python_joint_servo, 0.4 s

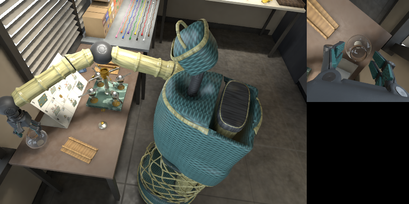R joints 108 -16 64 56 123 76 -60, 778 365 927, 0 0 -100, 84 55 0, 80. Torso joints 570. Base. Camera 34 593 1869, 19 -59 -78, -92 -39 7
arm.servo_j([1.889, -0.286, 1.109, 0.969, 2.152, 1.320, -1.042])
arm.gripper.move(0.080)
torso.move(0.570)
base.move(0.000, 0.000, 0.000)

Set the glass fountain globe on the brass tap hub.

arm.servo_j([1.883, -0.286, 1.107, 0.966, 2.149, 1.316, -1.045])
